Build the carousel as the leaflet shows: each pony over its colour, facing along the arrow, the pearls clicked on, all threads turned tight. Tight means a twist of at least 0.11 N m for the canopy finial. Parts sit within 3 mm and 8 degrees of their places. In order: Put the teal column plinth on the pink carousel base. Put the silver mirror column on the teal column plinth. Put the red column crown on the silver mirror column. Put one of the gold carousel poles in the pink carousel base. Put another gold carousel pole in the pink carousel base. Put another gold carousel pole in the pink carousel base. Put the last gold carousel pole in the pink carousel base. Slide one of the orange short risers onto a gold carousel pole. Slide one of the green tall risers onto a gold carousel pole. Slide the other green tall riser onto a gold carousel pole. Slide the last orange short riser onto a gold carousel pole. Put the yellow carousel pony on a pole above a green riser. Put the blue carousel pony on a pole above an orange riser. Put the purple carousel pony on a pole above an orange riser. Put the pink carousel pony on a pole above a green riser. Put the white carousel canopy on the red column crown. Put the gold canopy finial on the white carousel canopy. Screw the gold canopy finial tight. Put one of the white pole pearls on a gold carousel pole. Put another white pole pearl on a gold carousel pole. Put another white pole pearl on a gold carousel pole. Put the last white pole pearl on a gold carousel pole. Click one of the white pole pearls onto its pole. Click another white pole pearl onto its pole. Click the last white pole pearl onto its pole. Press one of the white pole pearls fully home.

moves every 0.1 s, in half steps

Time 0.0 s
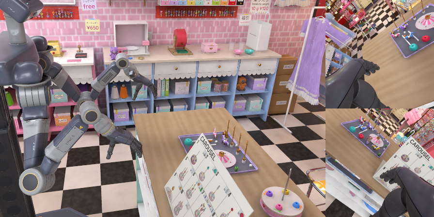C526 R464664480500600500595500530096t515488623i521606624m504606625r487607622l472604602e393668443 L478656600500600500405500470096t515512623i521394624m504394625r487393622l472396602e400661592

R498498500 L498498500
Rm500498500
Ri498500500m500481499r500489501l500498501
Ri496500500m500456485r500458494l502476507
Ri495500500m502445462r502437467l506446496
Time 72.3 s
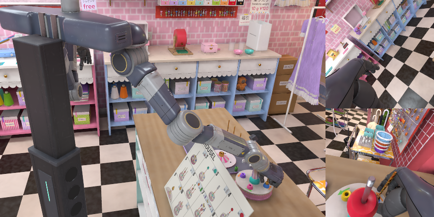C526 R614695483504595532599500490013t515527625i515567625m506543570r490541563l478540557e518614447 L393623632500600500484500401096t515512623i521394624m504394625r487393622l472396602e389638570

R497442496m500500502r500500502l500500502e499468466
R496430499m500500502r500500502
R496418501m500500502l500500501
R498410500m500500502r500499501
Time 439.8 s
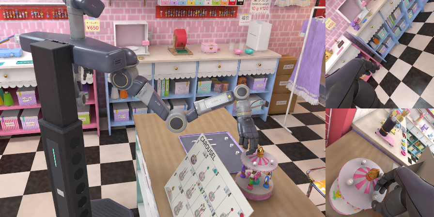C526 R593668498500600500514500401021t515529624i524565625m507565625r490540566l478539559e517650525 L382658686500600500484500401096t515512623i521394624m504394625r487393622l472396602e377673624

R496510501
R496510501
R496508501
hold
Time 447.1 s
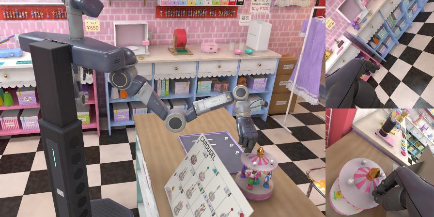C526 R593668498501600499514499401000t515543624i524550626m505548625r490543557l478542552e517650525 L381659686500600499484499401096t515512623i521394624m504394625r487393622l472396602e377673623

R498498498
R498494498r500501499l500500499
Rt502512495m500495497
Rt501506498i499497499m501498499l501500500
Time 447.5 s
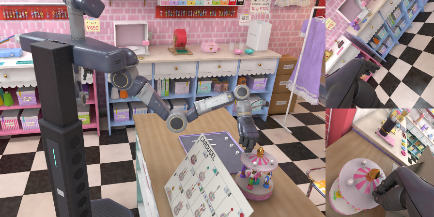C526 R593667498500600500514500401000t515543624i523549625m505549625r490543556l478542551e518650525 L382658686500600500484500401096t515512623i521394624m504394625r487393622l472396602e377673624

Rt501504499i499498499m501499499r500499502l501499502
Rt501504499i500499499m501499499r500498503l501499503
Rt500503499i500501500m500501500l501499502
Rt500497500i501507501m500507501r500498503l501499504
R498500500t500490500i501509500m500513501r500497504l500499503
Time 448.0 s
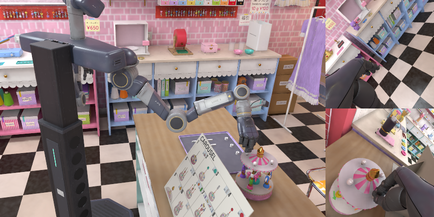C526 R593667498500600500514500401000t515541624i523549625m506550625r490541560l479540554e518649525 L382658686500600500484500401096t515512623i521394624m504394625r487393622l472396602e377673624

R498502500t500488500i500512500m500514500r500499506l500499503
Ri501516500m500513501
R498502498i500511500m500506500r500501503l500500502
R498502498i500504500
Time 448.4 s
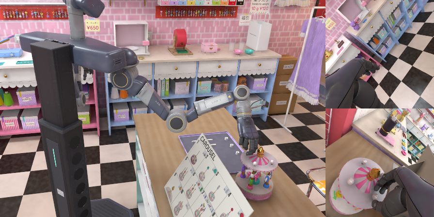C526 R593668498500600500514500401021t515530624i524565626m506565625r490540565l478539557e517650525 L382658686500600500484500401096t515512623i521394624m504394625r487393622l472396602e377673624

R496504501m500499500l500500502
R496506501
R498506500
R498506500
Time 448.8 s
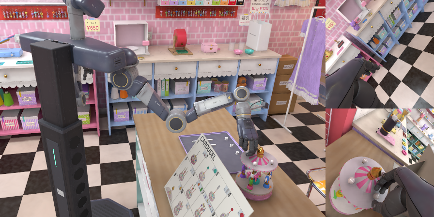C526 R593669498500600500514500401021t515529624i524565625m506565625r490540566l478539559e517650525 L382658686500600500484500401096t515512623i521394624m504394625r487393622l472396602e377673624

hold
R496502501
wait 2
Ri500501500
hold
Rt500505500i500496500m500495500
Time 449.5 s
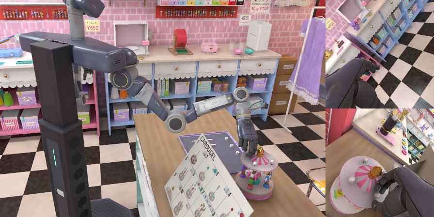C526 R593670498500600500514500401021t515529624i523564625m506565625r490540566l478539559e517651526 L381658686500600500484500401096t515512623i521394624m504394625r487393622l472396602e377673624

hold
Rt500505500i500496500m500495500
Rt500505500i500496500m500495500
Rt500504500i500496500m500495500
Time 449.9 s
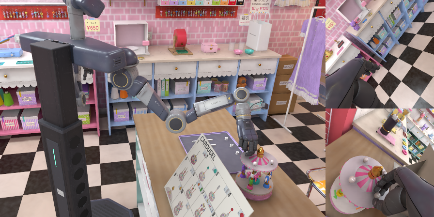C526 R593670498500600500514500401010t515535624i523559625m506559626r490540566l478539559e517651526 L382658686500600500484500401096t515512623i521394624m504394625r487393622l472396602e377673624

Ri500495500m500501500
Ri500499500m500498499
Rt501505498i500499499m500497498r500500498l501500499
Rr500500497l501500498
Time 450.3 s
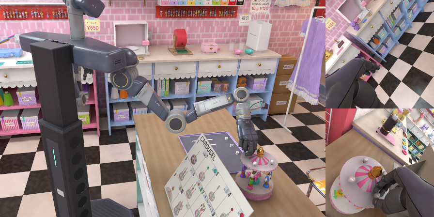C526 R593670498500600500514500401008t515535625i524558626m506558626r490540566l478539559e517651526 L382658686500600500484500401096t515512623i521394624m504394625r487393622l472396602e377673624

R498496500t501506498i499497499m500496499l501500497
R498492500t500505499r500500497
R498490500
Rr500501498l500501499
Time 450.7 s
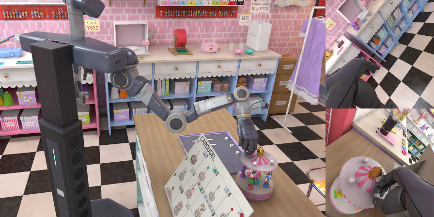C526 R593669498500600500514500401007t515536625i524558625m506558626r490540562l479539556e517650526 L382658686500600500484500401096t515512623i521394624m504394625r487393622l472396602e377673624

hold
hold
hold
R496500499
R496502499
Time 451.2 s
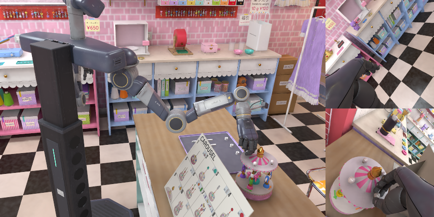C526 R593670498500600500514500401007t515536625i523558625m506558626r490541561l479540555e517650526 L382658686500600500484500401096t515512623i521394624m504394625r487393622l472396602e377673624

R498502500
R498500500
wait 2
Rt500503499i500499499m500498499
R498496500t499500500i500499500m500499500
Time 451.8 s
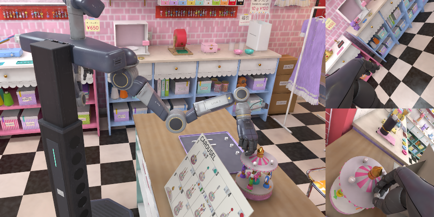C526 R593670498500600500514500401007t515536625i524558625m506558626r490541561l479540555e517651526 L382658686500600500484500401096t515512623i521394624m504394625r487393622l472396602e377673624

Rt500498500i500502500m500502500
R496494501t500497500i500503500m500503500
R496490499t500496500i500504500m500504500
R498488498t500494500i500506500m500506500r500500501l500500501
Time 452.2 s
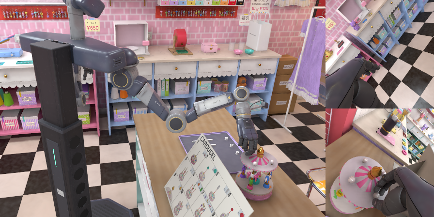C526 R593669498500600500514500401013t514533625i524561625m506561626r490541561l479540555e517650526 L382658686500600500484500401096t515512623i521394624m504394625r487393622l472396602e377673624

R498484498i500504500m500504499r500500502l500499502
R498480498t501498500r500499503l500499503
Rr500499503
R496494501r500500502
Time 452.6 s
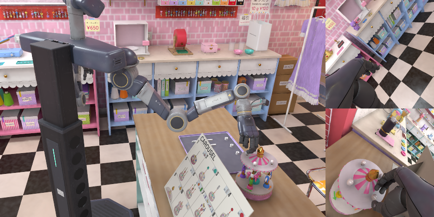C526 R593666498500600500514500401021t515529625i524565625m506565625r490540564l478539558e518649525 L382658686500600500484500401096t515512623i521394624m504394625r487393622l472396602e377673624

R496498501r500500502l500500501
hold
R498494498t500505500i500496500m500496500
R500474500500496500500t500506500i500495500m500495500
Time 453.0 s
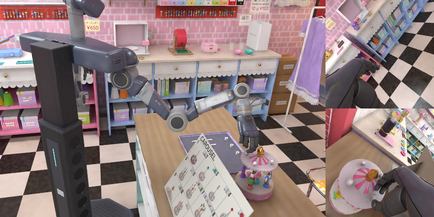C526 R593665498500600500514500401017t515531625i524563626m506563625r490540566l478539559e518649525 L382658686500600500484500401096t515512623i521394624m504394625r487393622l472396602e377673624

R504454499500490500500t500506500i500495500m500495500e512480488
R510448501500478500500t500506500i500495500m500495500
R514452500500468500500t500505500i500495500m500495500
R518464501500464500500t500505500i500494500m500495500
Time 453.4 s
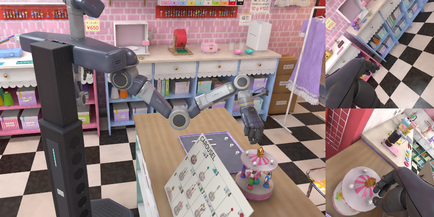C526 R596655499500600500533500406004t515538625i524557626m506556625r490540566l478539559e520645523 L382658686500600500484500401096t515512623i521394624m504394625r487393622l472396602e377673624

R521476503500462500500t500506500i500494500m500495500
R520486501502462500500i500495500m500495500
R518492501502464498500t500505498i499498499m500498499
R518496501500464498500t500510496i499495498m499496498r500500498l501500499
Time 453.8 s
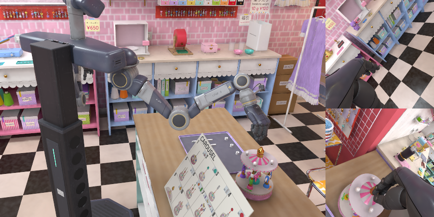C526 R601652499500600500558500419000t515543624i524552626m506552625r490540566l478539559e520644521 L382658686500600500484500401096t515512623i521394624m504394625r487393622l472396602e377673624

R518500501500462500500r500500497l501500497
R518504501500462500500t500505499i500497499m500498499
R519506503500464498500r500500497l500500498
R519512503502464498500l500501498
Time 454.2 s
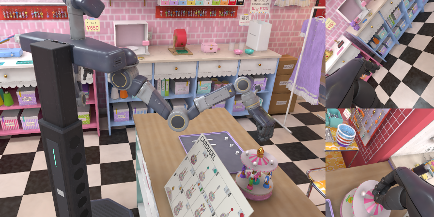C526 R606654500500600500579500439000t515543624i524551625m506552625r491540562l479540556e519645519 L382658686500600500484500401096t515512623i521394624m504394625r487393622l472396602e377673624

R520518501502464500500r499501498
R518528501500464500500
R516534502500468498500
R508540501500480498500
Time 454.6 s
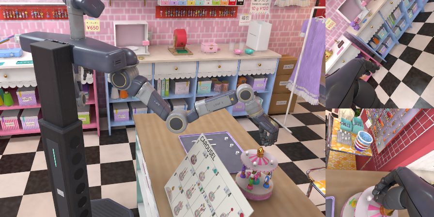C526 R611661500500600500592500460000t515544625i524552625m506552625r490541561l479541555e518646517 L382658686500600500484500401096t515512623i521394624m504394625r487393622l472396602e377673624

R502538500500492498500e487514494
R498524500
hold
hold
hold
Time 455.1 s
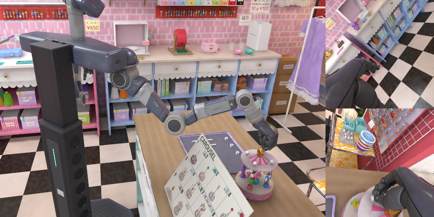C526 R611665501500600500593500462000t515544625i524552625m506552625r490541561l479541555e516648516 L382658686500600500484500401096t515512623i521394624m504394625r487393622l472396602e377673623

hold
R498504500
R498510500
R496510501
R496508501
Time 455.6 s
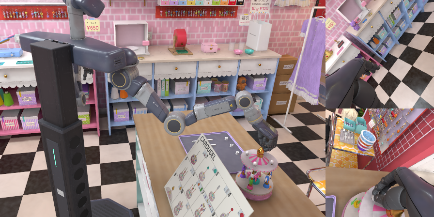C526 R611667501500600500593500462000t515544625i524552625m506552625r490541561l479541555e516648517 L382658686500600500484500401096t515512623i521394624m504394625r487393622l472396602e377673623

R496512499t501510496i498495498m499496498
R498516498500500502500t501515494i497492497m499493497r500501498l500500499
R498520498r500501497l500501498
R498524500t501509497i498494498m500496498
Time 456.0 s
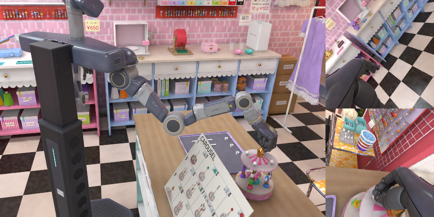C526 R611667501501600500593499462000t515545624i524552625m506552625r490541559l478541554e516649517 L381659686500600500484500401096t515512623i521394624m504394625r487393622l472396602e377673623

R498530500t501506498i499496499m500497499r500501499l501500499
R498534500r500500501l501499501
hold
hold
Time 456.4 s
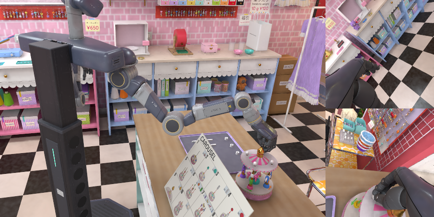C526 R611668501502600499593498462000t515545624i524552626m506552624r490541559l479541554e515649517 L381659686501600499484500401096t515512623i521394624m504394625r487393622l472396602e377673623

R498524498
R498514498
R500506498
R498498498
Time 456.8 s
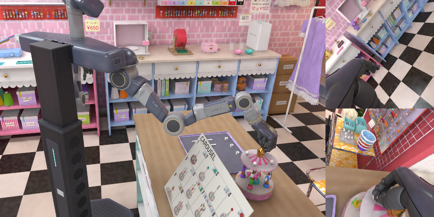C526 R611668501500600500593500462000t515545624i524552626m506552625r490541560l479541554e516649517 L381659686500600499484500401096t515512623i521394624m504394625r487393622l472396602e377673624

R498496498t501509497i499495498m500496498
Ri499494498
Rt501511496m500495498r500501499l500500499
Rt501512495i498494497
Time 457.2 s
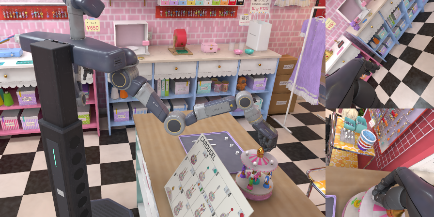C526 R611667501500600500593500462000t515545624i524551626m506552625r490542559l479541554e516648517 L382658686500600500484500401096t515512623i521394624m504394625r487393622l472396602e377673624

Rr500501498
Rt501510496i498495498
Rt501504498i499499499m500500499r500499501l500500501
R496500501t500492500i500507500m500508500r500500503l500500503
R496502501t500485501i501514501m500512501r500500505l500499503
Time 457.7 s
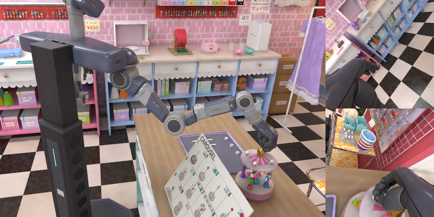C526 R611667501500600500593500462000t515544623i524553625m506554625r490542559l478540554e516648517 L382658686500600500484500401096t515512623i521394624m504394625r487393622l472396602e377673624

Rt500485501i501511500m500511501r500499503
R498502498t500487501i500507500r500500502l500500502
Rt500495500r500500502
R496502501t500499500i499501500r500500502l501500502
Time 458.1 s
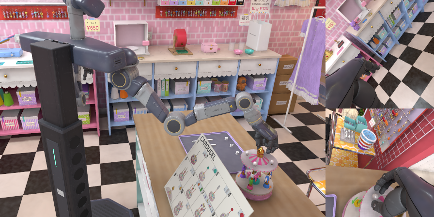C526 R611668501500600500593500462022t515528625i524565625m506564626r490542563l478540557e516649517 L382658686500600500484500401096t515512623i521394624m504394625r487393622l472396602e377673624

R496504501
R496506501r500499501
R496506499r500499501l500500501
Rr500499501
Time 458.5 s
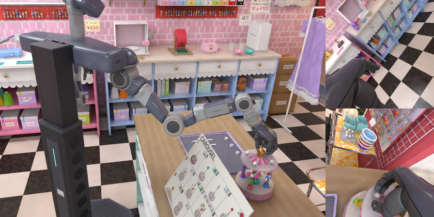C526 R610670501500600500593500462021t515529625i524565625m506565626r490541565l479540558e515650517 L382658686500600500484500401096t515512623i521394624m504394625r487393622l472396602e377673624

R498500498l500499501
R498500500r500500501
hold
R496498501500498500500
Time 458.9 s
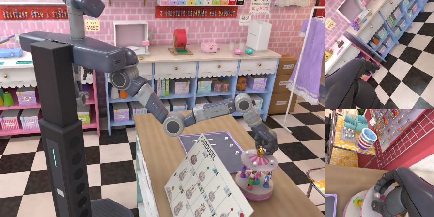C526 R610670501500600500593500462021t515529625i524565625m506565626r490540566l479539560e515650517 L382658686500600500484500401096t515512623i521394624m504394625r487393622l472396602e377673624

hold
hold
Rt500505500i500496500m500495500
Ri500495500m500494500
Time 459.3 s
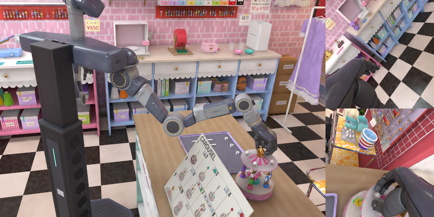C526 R610670501500600500593500463017t515531625i524563626m506562626r490540566l479539560e515650517 L382658686500600500484500401096t515512623i521394624m504394625r487393622l472396602e377673624

Rt500505500i500495500m500494500
Rt500505500i500494500m500494500
Rt500505500i500495500m500494500
Rt500500499m500499500
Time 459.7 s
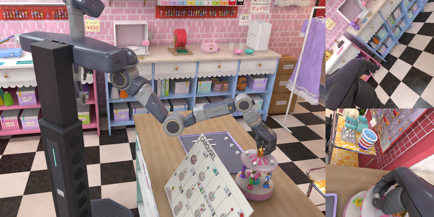C526 R610670501500600500593500463008t515534625i524558626m506557627r490540566l479539560e515650517 L382658686500600500484500401096t515512623i521394624m504394625r487393622l472396602e377673624

Rt500505498i499498499m500497498r500500499l500500499
Rt500506498r500500497l501501498
Rl501500497
R498496498i500498499m500498499r500500497l501500498
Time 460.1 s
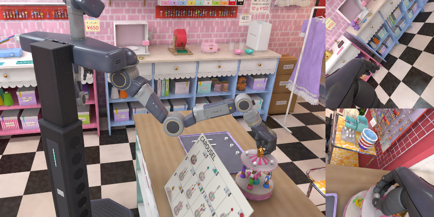C526 R610670501500600500593500463008t515535624i523558626m507556626r490540563l479539557e515650517 L382658686500600500484500401096t515512623i521394624m504394625r487393622l472396602e377673624

R498494498t500505499l500501498
R498492500r500501498
R498490500
hold
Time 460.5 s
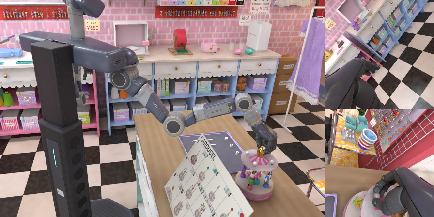C526 R610669501499600500593500463008t515535625i524558625m507557626r490541561l479540556e515649517 L382658686500600500484500401096t515512623i521394624m504394625r487393622l472396602e377673624

hold
hold
R496500499
R496502499
hold
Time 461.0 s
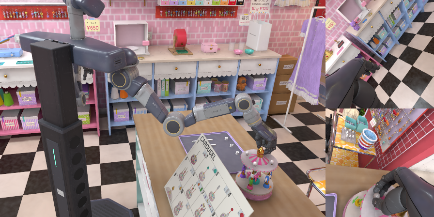C526 R610670501500600500593500463008t515535625i524558625m507557626r490541561l479540556e515650517 L382658686500600500484500401096t515512623i521394624m504394625r487393622l472396602e377673624

R498500500
hold
hold
hold
Rt500502499i500499499m500499499
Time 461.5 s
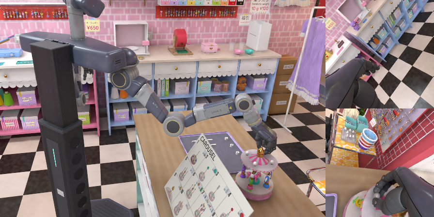C526 R610670501500600500593500463008t515535625i524558625m507557626r490541561l479540556e515650517 L382658686500600500484500401096t515512623i521394624m504394625r487393622l472396602e377673624

R496496499t499500500i500499500m500499500
Rt500498500i500502500m500501500
R498494498t500497500i500503500m500503500
R498490500t500496500i500504500m500504500
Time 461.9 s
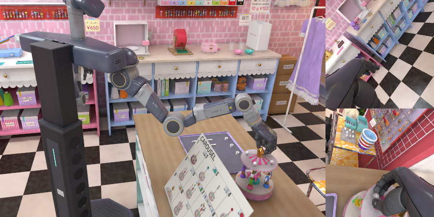C526 R610669501500600500593500463013t515532625i524560625m507559626r490541561l479540556e515650517 L382658686500600500484500401096t515512623i521394624m504394625r487393622l472396602e377673624

R498486500t500495500i500505500m500508500r500500501l500500501
R498482500t500497500m500506500r500500502l500500502
R496480499r500499503l500499503
Rr500499503
